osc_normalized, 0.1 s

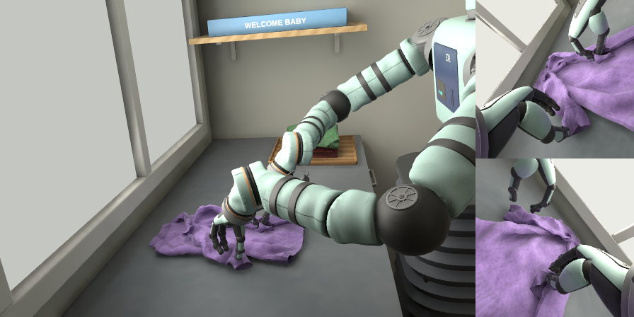R 507 48 806, 0 0 -100, 97 22 0, 0, tips 13 36 102, 18 47 105, 4 45 104. L 546 206 822, 0 0 -100, -81 58 0, 32, tips 13 -17 105, 18 -62 105, 3 -62 105. Base. Camera 339 958 1290, 21 -92 -32, -98 -20 -9

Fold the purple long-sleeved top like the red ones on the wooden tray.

[-0.001, 0.003, -0.007, 0.000, 0.001, -0.006, 1.00, 0.000, 0.000, 0.000, 0.000, 0.000, 0.000, 0.000, 0.000, 0.000, 0.007, -0.011, -0.049, 0.000, 0.000, 0.000, 0.20, 0.000, 0.000, 0.000, 0.000, 0.000, 0.000, 0.000, 0.000, 0.000, 0.000, 0.000, 0.000]
